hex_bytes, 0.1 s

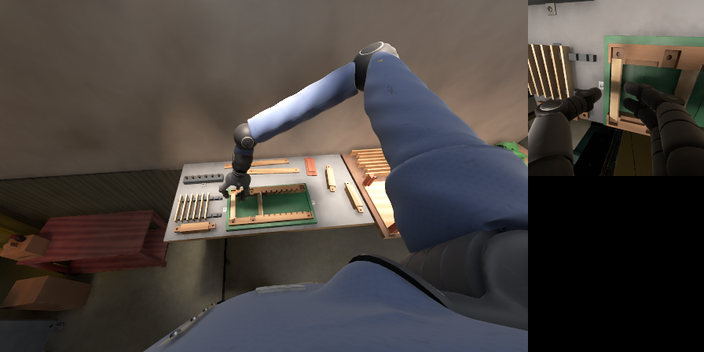R -147 738 476, -24 97 -2, 97 24 8, 36, tips 0 -36 177, 15 22 178, -15 23 178. Base. Head -15 50. Camera 837, 0 77 63, 100 0 0

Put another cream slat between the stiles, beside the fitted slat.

7F080C8098557F5802DB88008308008007E58018007E9800800800800800800
